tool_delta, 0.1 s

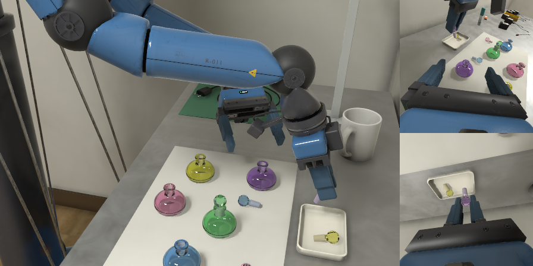R 216 464 606, 36 93 -8, 24 -1 97, 20. L 111 467 764, 21 43 -88, -97 0 -23, 94. Base. Camera 1344, 0 51 86, 100 0 0

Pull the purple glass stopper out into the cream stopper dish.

R501493526503503504480 L519500467500500500500 B500500500
